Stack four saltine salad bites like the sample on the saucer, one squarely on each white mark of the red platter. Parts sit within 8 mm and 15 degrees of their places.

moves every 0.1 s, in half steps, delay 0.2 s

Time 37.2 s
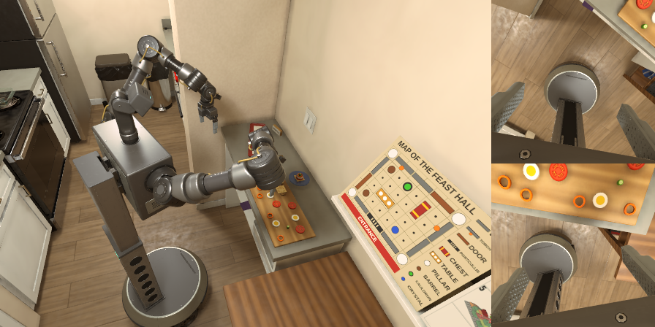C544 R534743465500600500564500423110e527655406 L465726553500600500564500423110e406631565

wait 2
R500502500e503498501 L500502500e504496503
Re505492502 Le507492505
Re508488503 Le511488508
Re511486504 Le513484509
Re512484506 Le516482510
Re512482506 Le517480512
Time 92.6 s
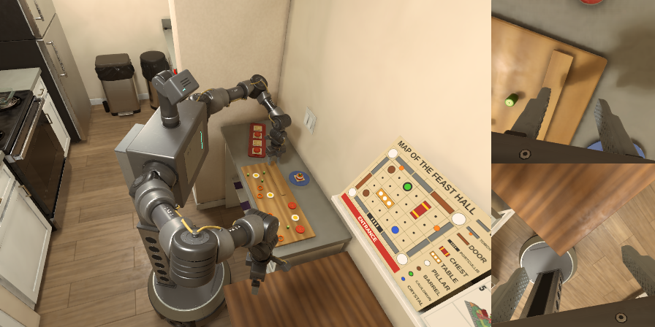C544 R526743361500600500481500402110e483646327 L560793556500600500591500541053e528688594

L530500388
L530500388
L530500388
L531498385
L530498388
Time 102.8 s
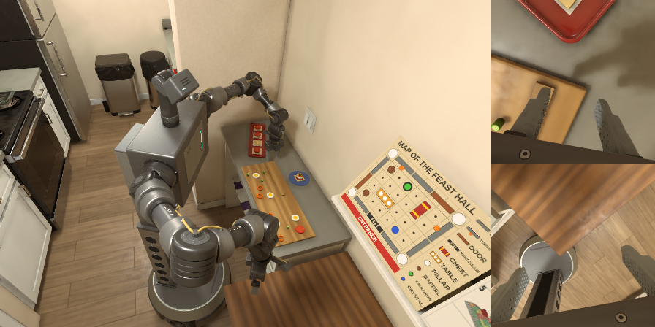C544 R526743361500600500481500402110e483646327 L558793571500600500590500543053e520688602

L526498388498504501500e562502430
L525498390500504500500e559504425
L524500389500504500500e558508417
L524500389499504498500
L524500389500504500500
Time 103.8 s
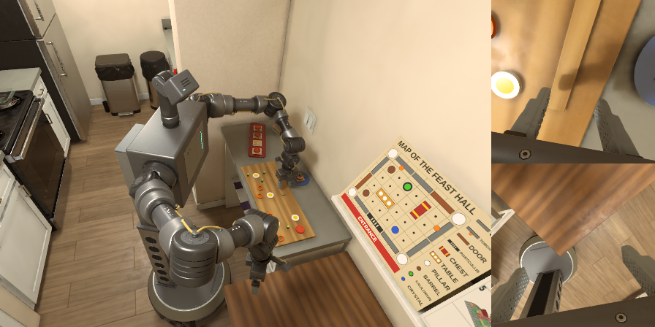C544 R526743361500600500481500402110e483646327 L571793513500600500593500537053e549692559

L522500389499504498500
L522500389500504500500
L524498389500504500500
L526500388499504498500
L525500390499504498500
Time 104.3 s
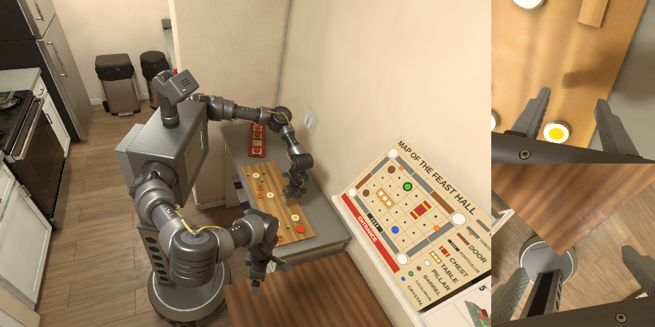C544 R526743361500600500481500402110e483646327 L578793481499600500594500533053e553695531

L521500397
L521498406500504500500
L517500425
L513500445499504498500
L508498472
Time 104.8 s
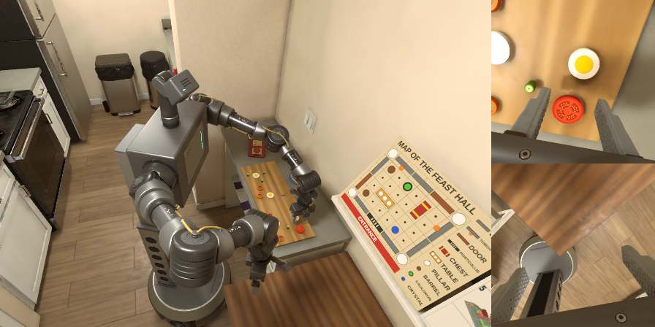C544 R526743361500600500481500402110e483646327 L583793456499600500595501530053e548698498

hold
L504500503
hold
hold
L499518498
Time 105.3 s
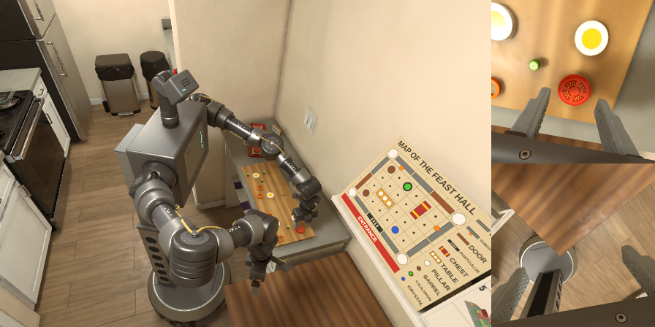C544 R526743361500600500481500402110e483646327 L585793448500600500596500528053e542700485

L500536500
L499540503
L501530502
L501518502
L502508499
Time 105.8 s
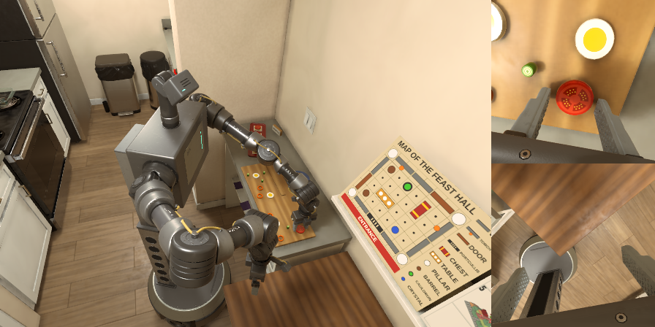C544 R526743361500600500481500402110e483646327 L585800448500600500596500528053e538705482

hold
hold
hold
L500500500500500500490
hold
hold
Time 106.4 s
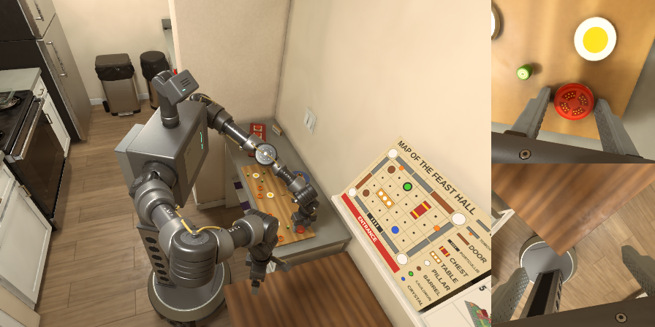C544 R526743361500600500481500402110e483646327 L585801448500600500596500528053e536708479

hold
hold
hold
L498484501
L496472506500498500500
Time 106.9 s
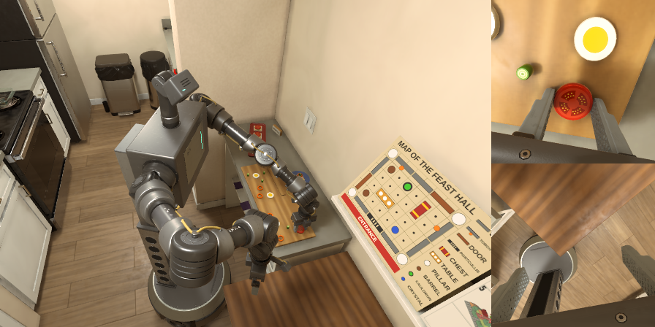C544 R526743361500600500481500402110e483646327 L585801448500600500596500528044e536708479

L492468530
L485470556500500500500
L480472583
L473480600
L468490609
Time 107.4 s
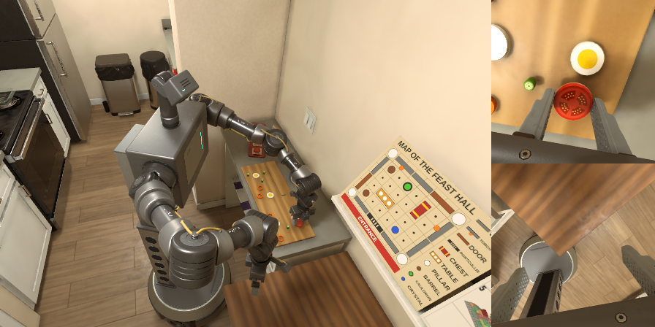C544 R526743361500600500481500402110e482646327 L583795456501600500596499529044e546701495

L466498610e518486629
L466502610e507488621
L467502611e497494619
L468500609
L468502609
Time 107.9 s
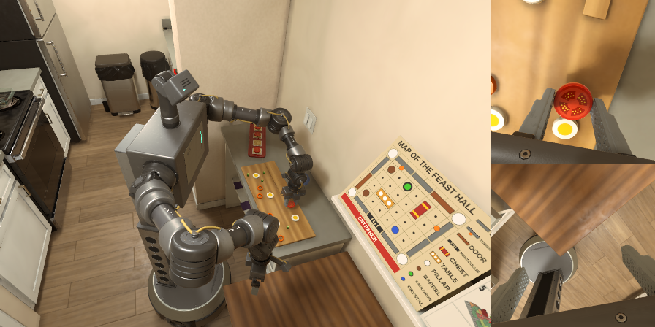C544 R526743361500600500481500402110e482646327 L576793481501600500596499529044e553697530

L468500609
L467500607
L469500606
L469500606
L470500608
